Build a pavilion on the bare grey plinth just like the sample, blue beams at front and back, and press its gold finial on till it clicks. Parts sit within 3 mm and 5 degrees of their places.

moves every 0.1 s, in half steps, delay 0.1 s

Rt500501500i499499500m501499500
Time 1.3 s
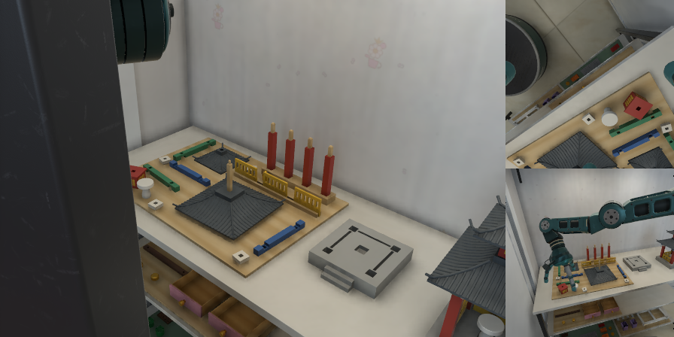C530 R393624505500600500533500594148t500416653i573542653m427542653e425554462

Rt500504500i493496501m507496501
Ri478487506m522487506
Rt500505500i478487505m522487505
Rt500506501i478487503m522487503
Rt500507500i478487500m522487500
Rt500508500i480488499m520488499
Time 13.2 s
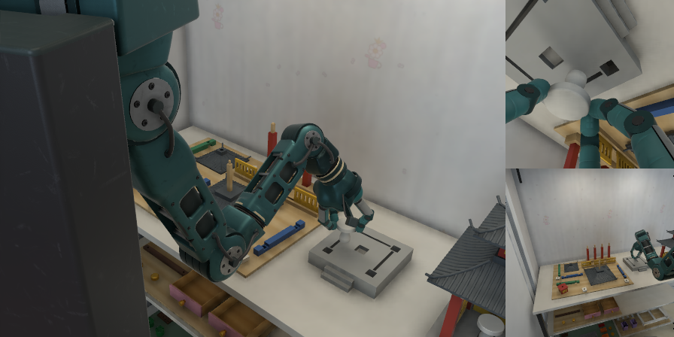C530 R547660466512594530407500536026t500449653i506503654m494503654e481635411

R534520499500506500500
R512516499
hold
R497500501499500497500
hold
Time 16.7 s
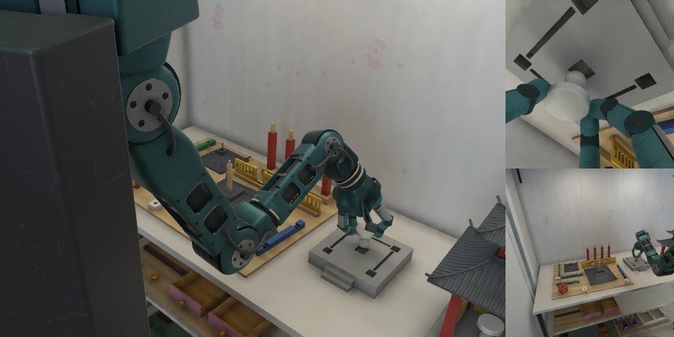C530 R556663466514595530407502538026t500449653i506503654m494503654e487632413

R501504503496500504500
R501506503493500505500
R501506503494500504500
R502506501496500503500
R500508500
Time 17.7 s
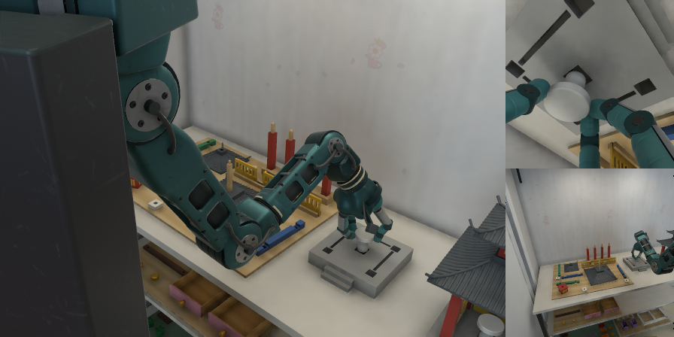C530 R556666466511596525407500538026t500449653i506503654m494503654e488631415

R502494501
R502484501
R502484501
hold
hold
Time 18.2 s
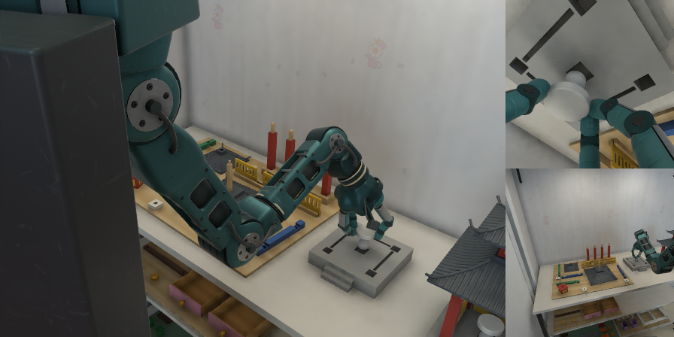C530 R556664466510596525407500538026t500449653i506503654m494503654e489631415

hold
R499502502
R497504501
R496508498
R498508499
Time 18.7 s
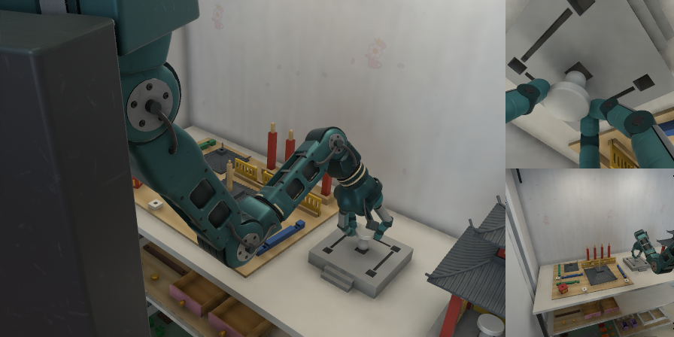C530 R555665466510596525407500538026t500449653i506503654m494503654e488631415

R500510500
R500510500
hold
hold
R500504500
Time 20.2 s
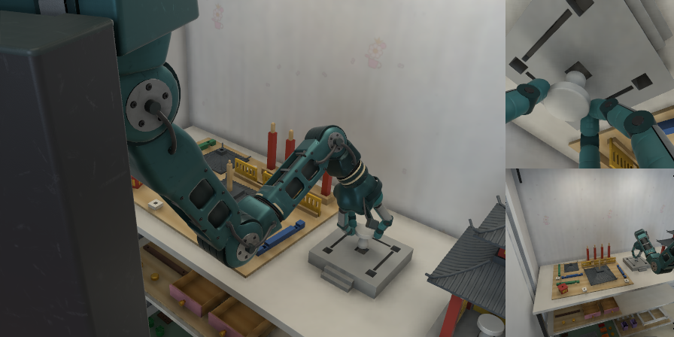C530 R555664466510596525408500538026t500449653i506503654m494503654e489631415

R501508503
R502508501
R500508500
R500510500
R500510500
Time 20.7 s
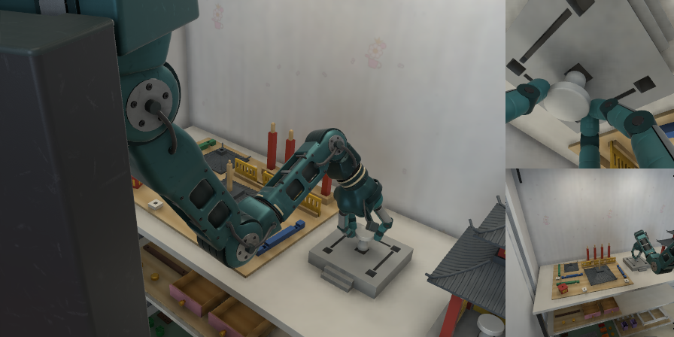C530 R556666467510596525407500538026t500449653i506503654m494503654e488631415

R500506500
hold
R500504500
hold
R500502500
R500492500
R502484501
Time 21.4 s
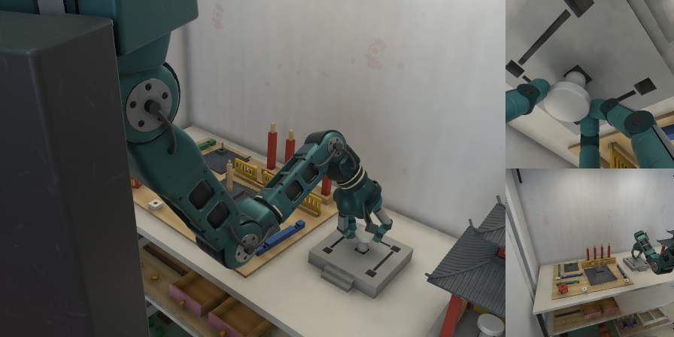C530 R555666466510596525408500538026t500449653i506503654m494503654e488631415

R502484501
hold
hold
hold
hold
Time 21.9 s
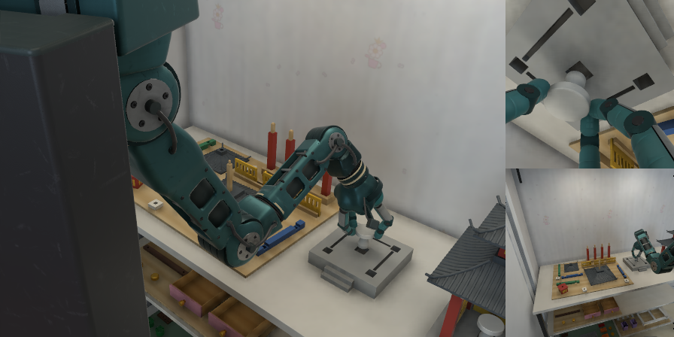C530 R556664467510596525408500538026t500449653i506503654m494503654e489631416

R498502499
R496506496
R497508496
R498508499
R500510500
R500510500
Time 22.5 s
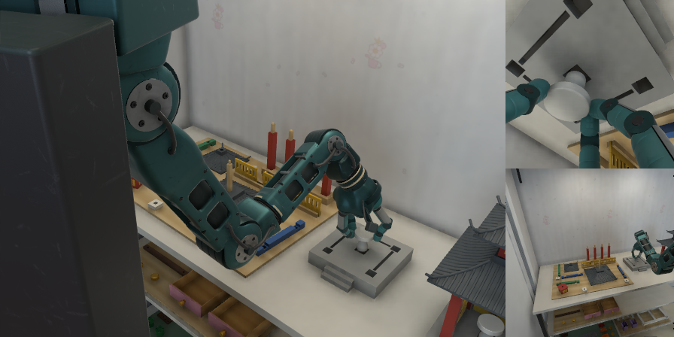C530 R555666466510596525407500538026t500449653i506503654m494503654e488631415

R500506500
hold
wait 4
R498498499
hold
hold
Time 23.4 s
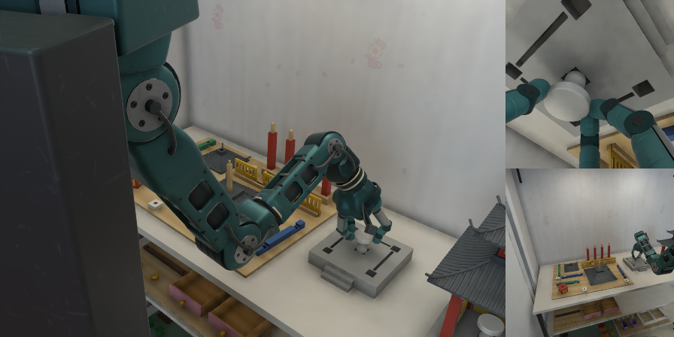C530 R555667466510596525408500538026t500449653i506503654m494503654e488631415

hold
R501504498
R501506498498502499500
R500508500
R499508502
hold
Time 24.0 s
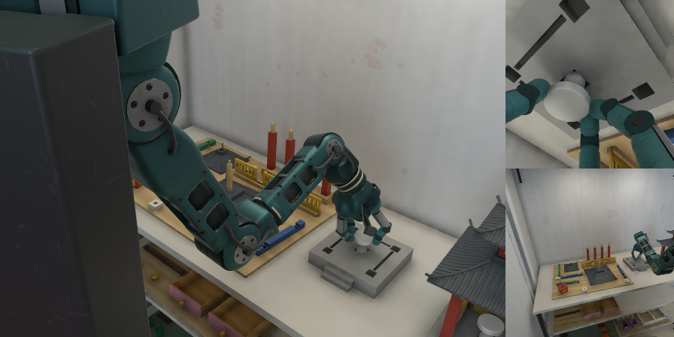C530 R555668466511596524408500539026t500449653i506503654m494503654e487631415

hold
hold
Rt500490499
hold
Rt500490499
Rt500493499
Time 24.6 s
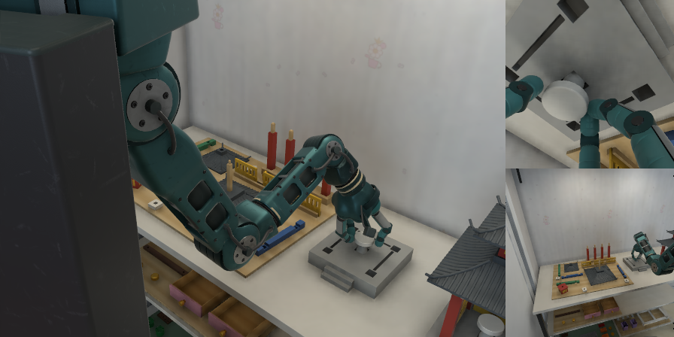C530 R555668466511596524408500539031t500441652i505503654m495503654e487632415

Rt500497500
Rt500500501
hold
hold
Rt500501500
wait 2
R497500501
R493498501
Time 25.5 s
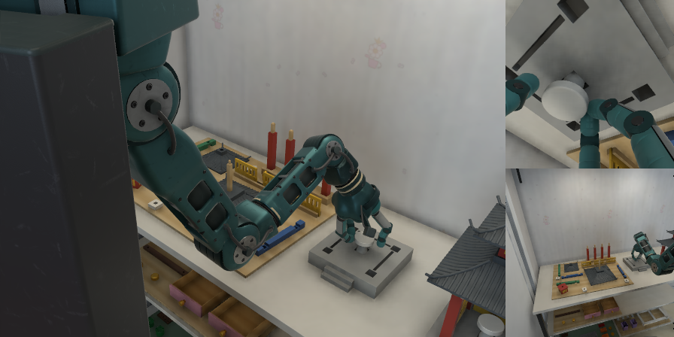C530 R555668466511596524408501539033t500439652i505503654m495503654e487632414

R495490502
R497480501
R499476502
R500478500
R500486500
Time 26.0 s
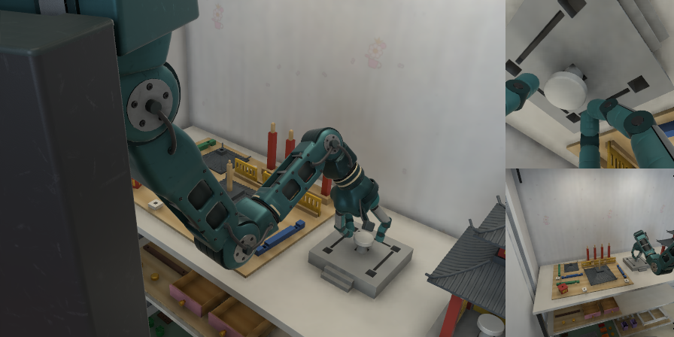C530 R554664466511596524408501539033t500439652i505503654m495503654e487631415

hold
hold
Rt500512500i502501500m498501500
Rt500511500i503502500m497502500
Rt500509501i503502500m497502500
Rt500506501
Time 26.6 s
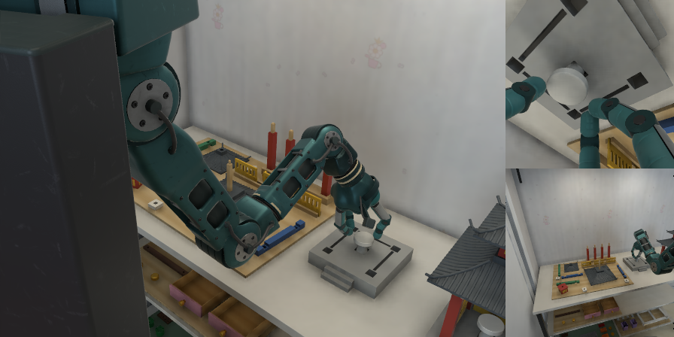C530 R554663466511596524408501539030t500448652i508504654m492505654e488631415

Rt500506501i500500499m500500499
Rt500507501i499499499m501499499
Rt500507501i499499499m501499499
Rt500508500
Rt500508500
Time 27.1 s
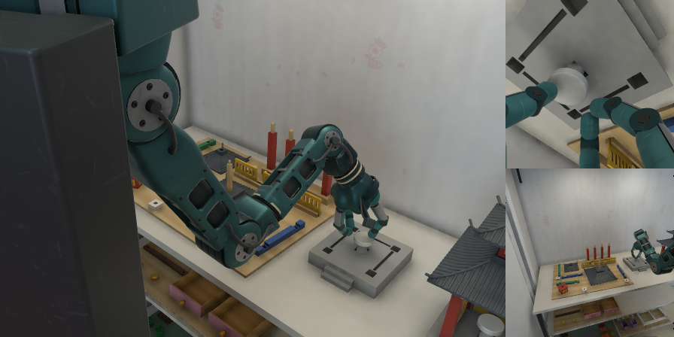C530 R554663466511596524408501539024t500457654i508505653m492505653e488631415

Rt500508499
Rt500508499
Rt500508499
R499498502t500507499
R496486507498494499500t500506499
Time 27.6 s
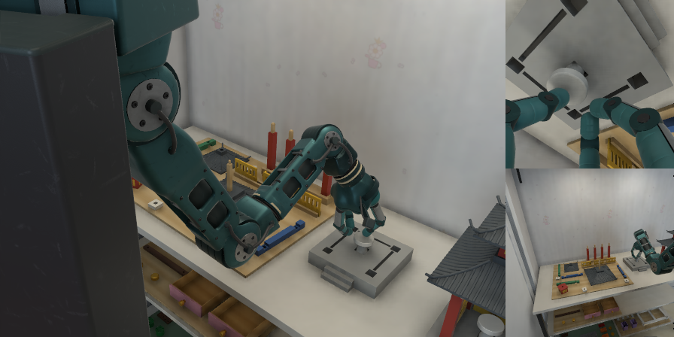C530 R554663466511596524408500539015t500471653i508504653m492505653e488631415

R492474516496486498500
R487472527496478500500
R482478536494470499500t500501500
R479484541492466498500
R477488542492466498500
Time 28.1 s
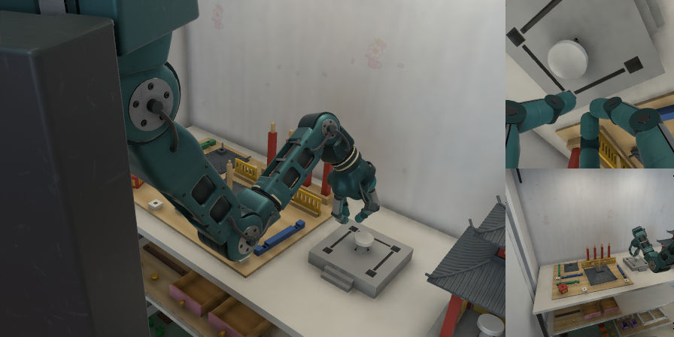C530 R551658473507597522402503521011t500476652i508504653m492505653e488629420

R479490543492466498500
R479492541492466498500
R479492541493466501500
R479492543494466499500
R479492543492466498500
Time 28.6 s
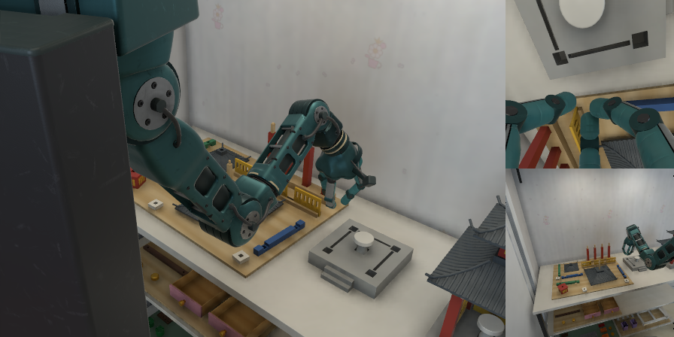C530 R545655483503599516400504491011t500476652i508504653m492505653e489626425

R479492543492466498500
R478492540494466499500
R477492542494466499500
R479492541494466499500
R479492541492466498500
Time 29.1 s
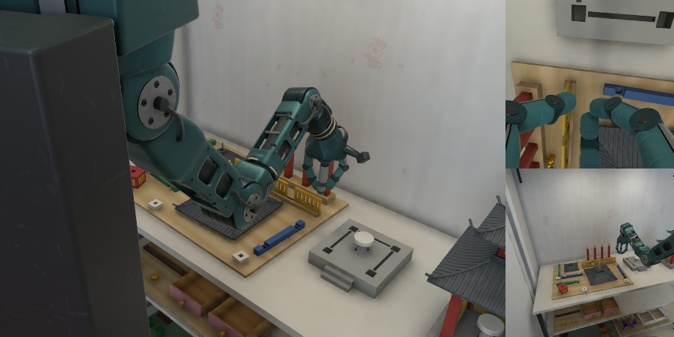C530 R538653495500600508410504457011t500476652i508504653m492505653e489621433

R479494541492466498500
R479496543494466499500
R479500537494470499500
R483508530496476500500
R490518520498484499500
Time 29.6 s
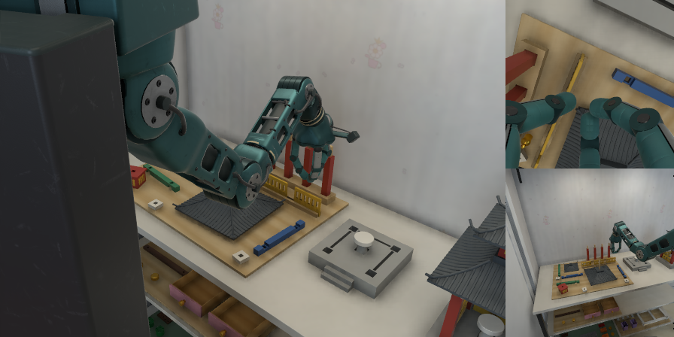C530 R533653506500600501427500432011t500476652i508504653m492505653e489616439

R496526509498492499500
R499518502500498500500
R500506500
hold
hold
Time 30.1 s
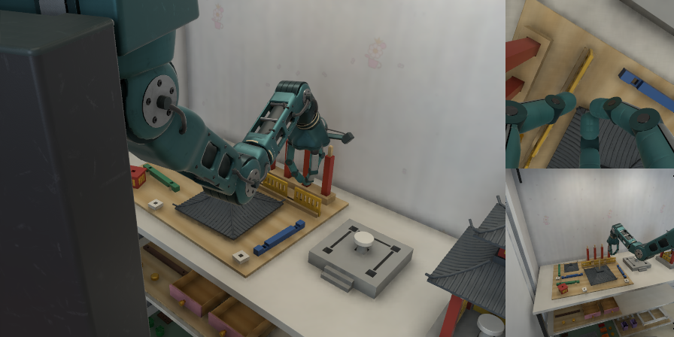C530 R532657508500600500431500428011t500476652i508504653m492505653e488616439

R503518504
R506536510
R507544513
R506542510
R502540505
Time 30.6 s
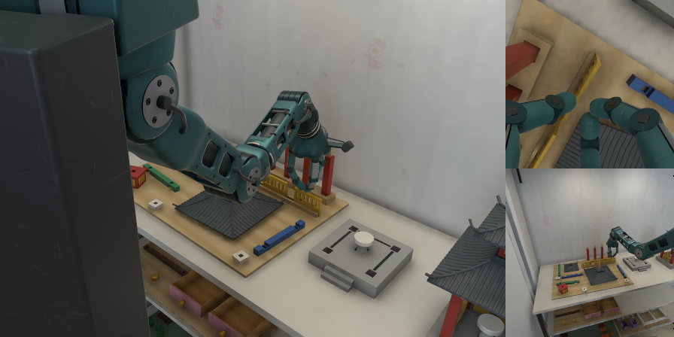C530 R533664510500600500431500428011t500476652i508504653m492505653e489615440

R501534503
R503522504
R504510504
hold
R502500501
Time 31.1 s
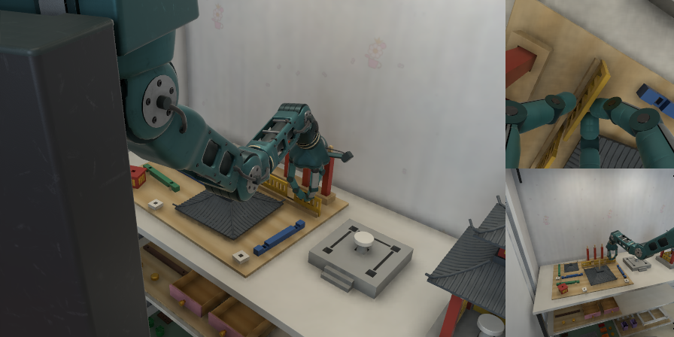C530 R534670511500600500431500428011t500476652i508504653m492505653e489615440

hold
hold
R497500496
R494498495
R496478496
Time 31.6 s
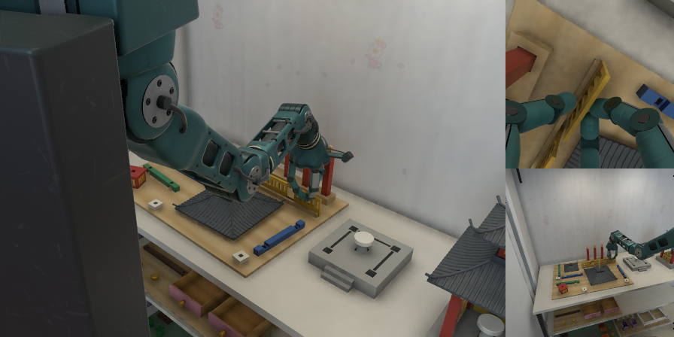C530 R533670510500600500431500428011t500476652i508504653m492505653e489616440

R497456501
R489444513504500504500
R477440524510500512500
R463438538516500517500
R455442545521500521500
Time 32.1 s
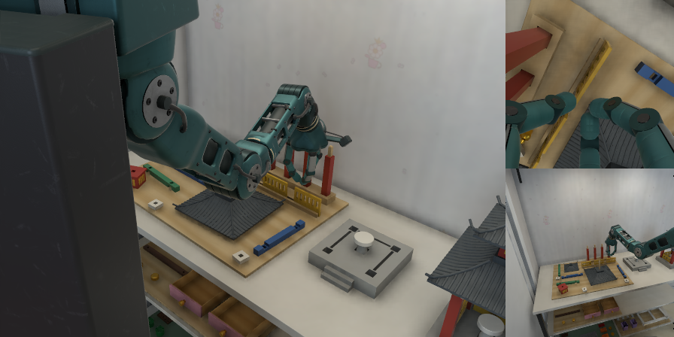C530 R528656515493599507431500428011t500476652i508504653m492505653e489614442

R452454547520500523500
R455468545519500521500
R464498536516500517500
R477524524512500513500
R487540512
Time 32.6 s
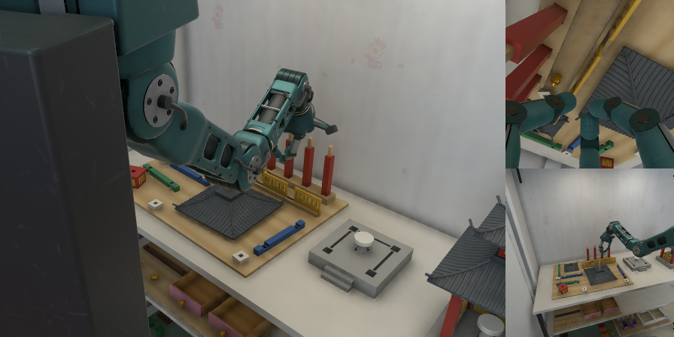C530 R518650525477595522431500428011t500476652i508504653m492505653e489612444

R496540504504500502500
R500526500502500501500
hold
hold
hold
R493518505
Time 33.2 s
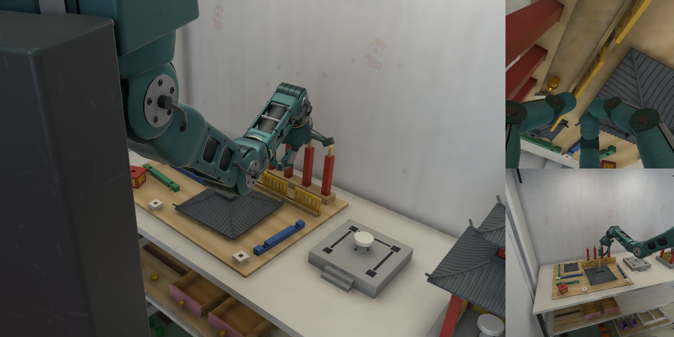C530 R517657526475594524431500428011t500476652i508504653m492505653e488613442

R488536510
R487542509
R489540508
R494540504
R499536502
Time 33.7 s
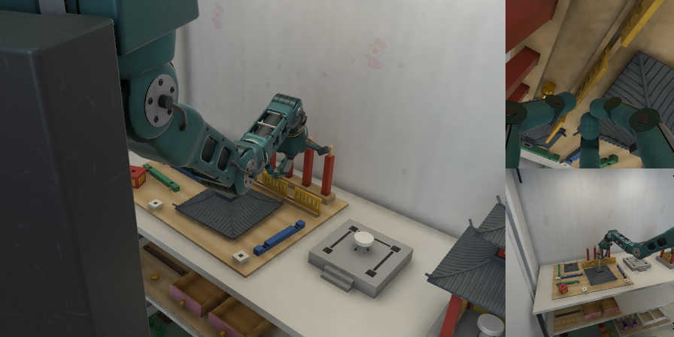C530 R514666528475594523431500428011t500476652i508504653m492505653e487614443

R503522504
R504510504
hold
hold
hold
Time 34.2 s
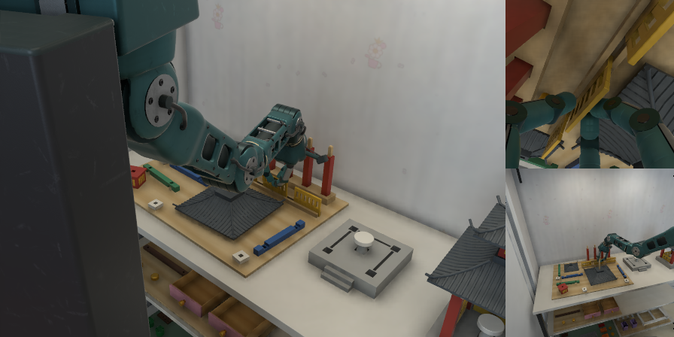C530 R515671529475594524431500428011t500476652i508504653m492505653e487613444

R500500500
Rt500505500i496498499m504498499
hold
Rt500505500
Rt500505500i497498499
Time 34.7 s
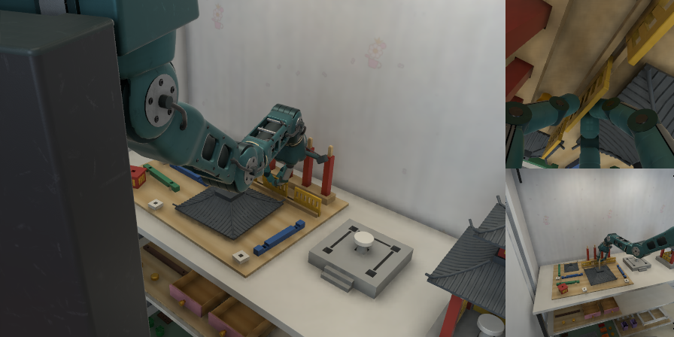C530 R515670529475594524431500428007t500481652i507504653m493504653e487613444

Rt500505500
Rt500505500
Rt500501499i495497497m505497497
Rt500505497i490494494m510494494
Rt500509495i485491490m515491490
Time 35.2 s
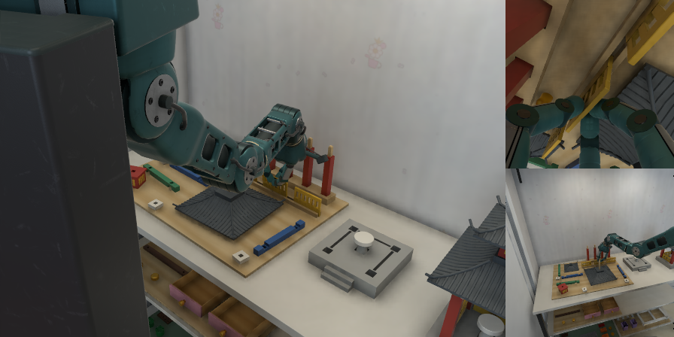C530 R515670529475594524431500428003t500485652i506504653m494504653e487613444

Rt500510495i484491489m516491489
Ri484491490m516491490
R500486500
R500464500
R497446492
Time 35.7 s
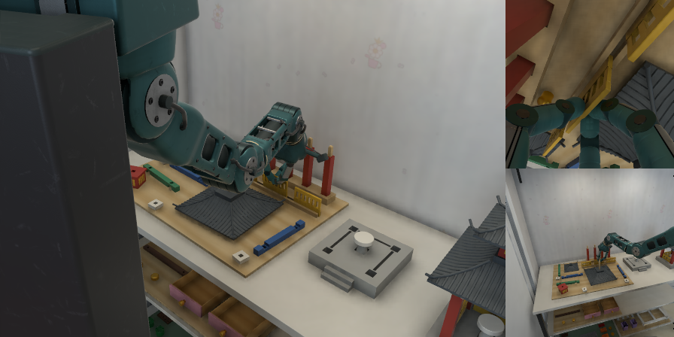C530 R515667529475594524431500428001t500486651i506503653m494503653e487613444

R492436480
R486428466
R482424455
R480424450
R480428450
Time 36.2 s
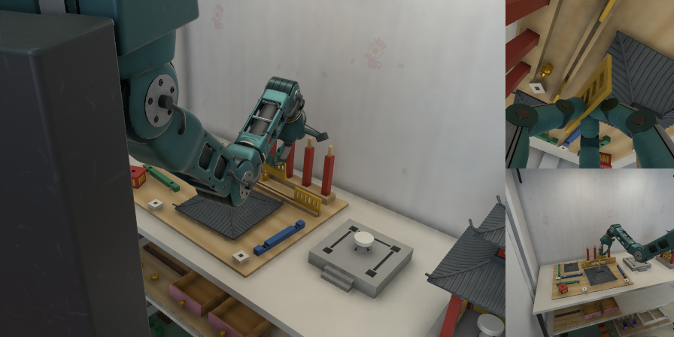C530 R512650521476594524431501428001t500486651i506503653m494503653e485617440

R483446458
R487468471
R493486483
hold
hold
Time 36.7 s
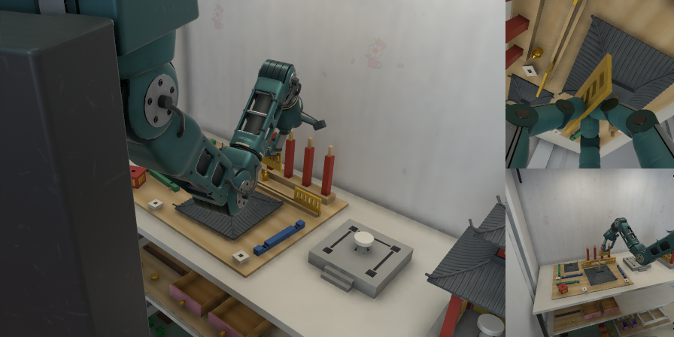C530 R508640513476594524431500428001t500486651i506503653m494503653e484620436

hold
B499500500
B491500500
B478500500
B463500500
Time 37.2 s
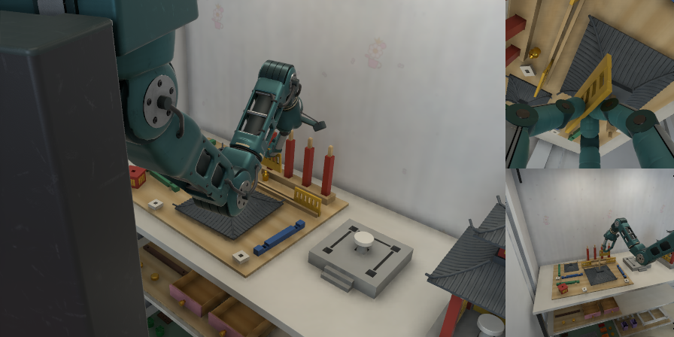C530 R507640510475594523431499428001t500486651i506503653m494503653e483620433

B451500500
B445500500
B446500500
B450500500
B461500500
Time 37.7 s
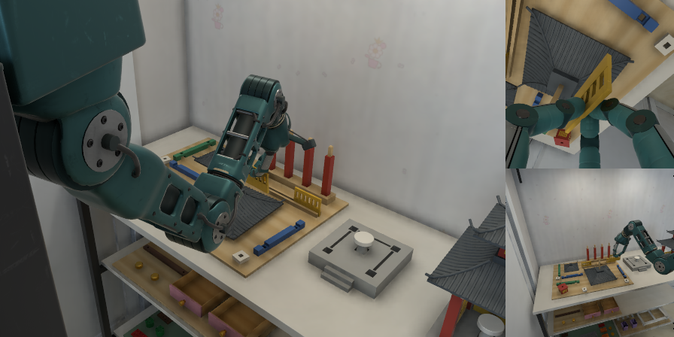C530 R498639482475594524431500428001t500486651i506503653m494503653e474620407

B474500500
B490500501
B499500506
B502500514
R500502504 B501500523
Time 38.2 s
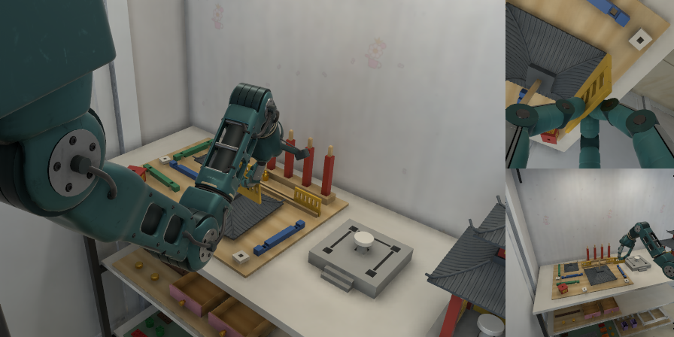C530 R493640478475594523432500427001t500486651i506503653m494503653e471620401

R496496498 B500500532
B499500540
R496498498 B500500548
B500500556
B500500562
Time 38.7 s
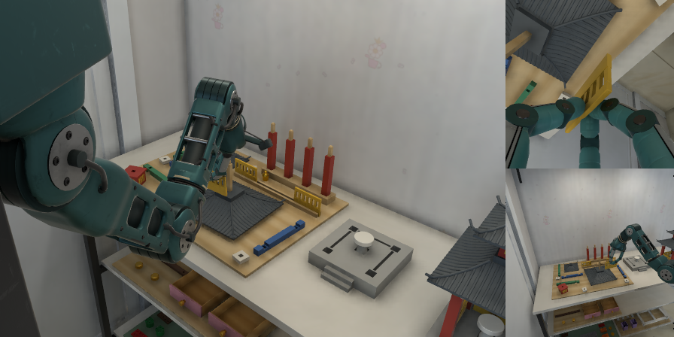C530 R472639483472594520443500418001t500486651i506503653m494503653e462620404

R499502502 B500500568
B500500572
R496498498 B500500576
B500500579
B500500581
